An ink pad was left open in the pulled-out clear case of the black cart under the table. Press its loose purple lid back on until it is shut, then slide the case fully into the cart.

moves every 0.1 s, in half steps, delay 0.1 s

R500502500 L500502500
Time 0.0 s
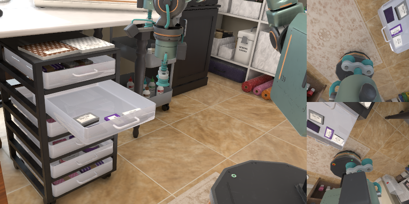C525 R501557525501600500501500600040e575474513 L512569423500600499501501600040e569476386

R496512491500498500500
R490526476500494500500
R482542458500490500500
R474556444500486500500
R469568433500484500500
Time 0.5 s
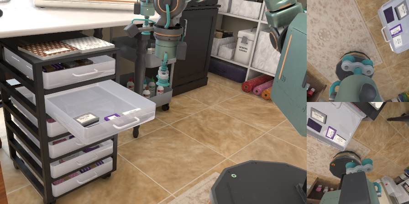C525 R499562520501600500497500600040e572475512 L512568423500600499501501600040e569476386

R468572429501484502500
R465574428499482503500
R467574427499482503500
R467574427500482500500
R467574427500482500500
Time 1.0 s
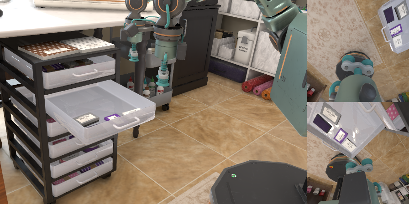C525 R489583499501600500480500598040e558486503 L512569423500600499501501600040e569476386

R468578431499482503500
R470580435499484503500
R473580442499486503500
R477578451499490503500
R482566464501494502500
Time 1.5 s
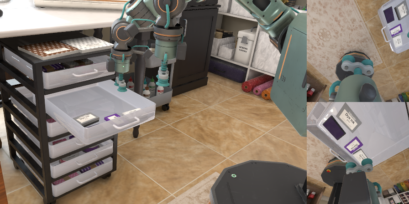C525 R481604482500600500465500594040e545502493 L512569423500600499501501600040e569476386

R489548479500496500500
R495528489
R498512496
hold
R501502502
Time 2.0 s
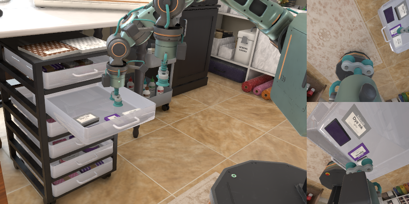C525 R479613477500600500463500593040e541511489 L512569423500600499501501600040e569476386

hold
hold
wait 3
R501516502500500500460
R503532503
R503546503
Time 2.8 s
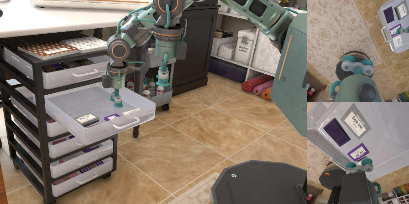C525 R479615478500600500463500593040e540511489 L512568423500600499501501600040e569476386

R503552503
R503552503
R503548501
R500538500
R500530500
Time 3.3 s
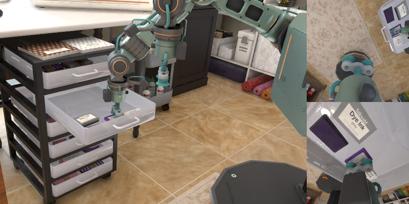C525 R480626478501600500463500593000e537519489 L512569423500600499501501600040e569476386

R501520502
R500512500
R500508500
hold
hold
